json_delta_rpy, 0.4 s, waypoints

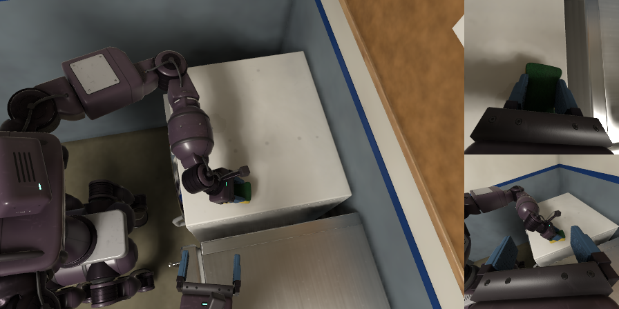R 567 -202 1166, 24 94 -22, 97 -25 -2, 94. L 671 1 901, 63 -11 -77, -17 -99 1, 46. Camera 593 -240 1843, 8 36 -93, 98 -19 2

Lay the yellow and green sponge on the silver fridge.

{"right": {"position": {"x": 0.2, "y": 0.1, "z": -0.5}, "rotation": {"roll": 0.0, "pitch": 0.1, "yaw": 0.0}}, "left": {"position": {"x": 31.9, "y": -65.0, "z": 32.5}, "rotation": {"roll": -0.2, "pitch": -0.9, "yaw": -11.3}, "grip": 0.48}}
